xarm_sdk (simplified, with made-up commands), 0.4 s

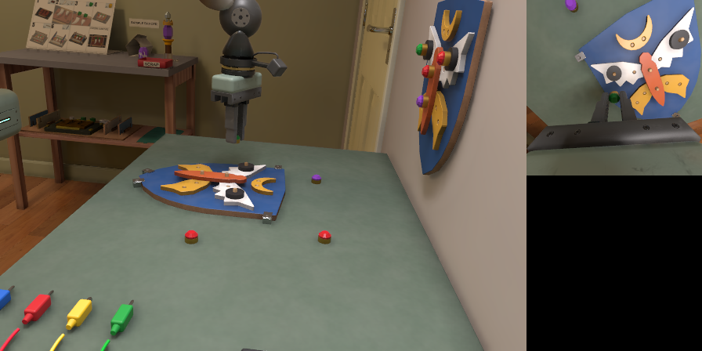R 598 157 82, 0 0 -100, -39 -92 0, 19. Camera 727 -701 332, -7 93 -36, 99 10 6
arm.set_servo_cartesian([597.9, 157.5, 82.3, 179.8, 0.1, -22.8])
arm.set_gripper_position(143)

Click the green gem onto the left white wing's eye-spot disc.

arm.set_servo_cartesian([624.0, 143.1, 70.9, 179.8, 0.1, -20.6])
arm.set_gripper_position(130)
